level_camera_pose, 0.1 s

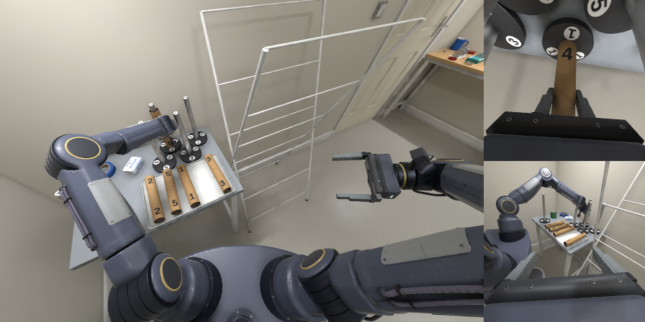R 279 399 264, -92 33 22, 17 -17 97, 110. L -407 568 663, -45 63 63, -82 -1 -57, 41. Camera 1419, 0 78 62, 100 0 0
R570600316408533522517483597110 L398642416455563563418499443041

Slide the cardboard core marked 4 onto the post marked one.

L398642416455563563418499443066
